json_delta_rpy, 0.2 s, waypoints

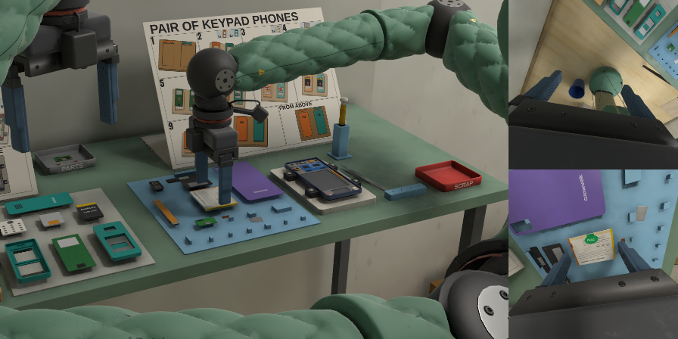R 703 -81 33, 0 0 -100, -92 39 0, 87. L 550 329 302, 0 0 -100, 0 -100 0, 110. Camera -111 798 604, 58 -71 -41, -77 -64 3

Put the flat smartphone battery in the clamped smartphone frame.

{"right": {"position": {"x": -0.7, "y": -0.6, "z": -2.3}}, "left": {"position": {"x": -0.2, "y": 0.1, "z": 0.0}, "rotation": {"roll": 0.1, "pitch": -0.1, "yaw": 0.0}}}
